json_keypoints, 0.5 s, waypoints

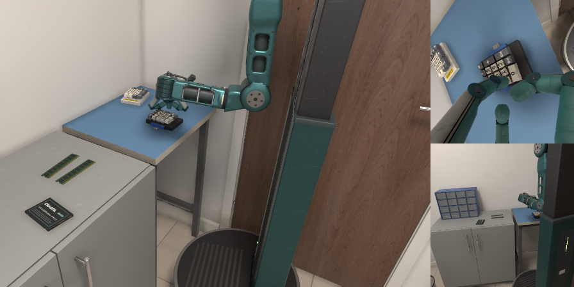R 357 -161 94, 14 -55 -82, -20 80 -57, 11, tips 0 2 152, 17 10 114, -17 10 114. Base. Camera 43 939 632, 10 -85 -52, -98 -17 9
{"arm": {"points": [340.7, -94.2, 192.4, 360.1, -173.2, 102.8, 353.8, -148.2, 84.8], "thumb": [0.0, 2.4, 151.8], "index": [17.1, 9.9, 113.9], "middle": [-17.3, 10.0, 114.1]}, "base": [0.0, 0.0, 0.000]}

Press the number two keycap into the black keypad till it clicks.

{"arm": {"points": [345.9, -108.8, 160.4, 374.4, -185.0, 70.9, 365.8, -162.0, 53.7], "thumb": [0.0, -0.3, 152.8], "index": [17.4, 9.9, 112.4], "middle": [-17.0, 10.2, 112.3]}, "base": [0.2, 0.0, -0.001]}
